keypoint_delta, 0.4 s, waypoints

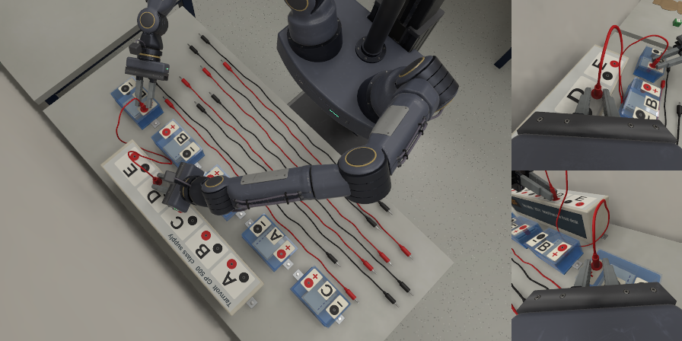R -321 1060 526, -17 49 -86, -98 0 20, 21. L -245 1005 275, -75 59 30, 37 0 93, 22. Base. Camera 1131, 0 96 29, 100 0 0

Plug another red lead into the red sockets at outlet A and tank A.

R502489506500501502500501502 L501481500501500500501500500 B500500500
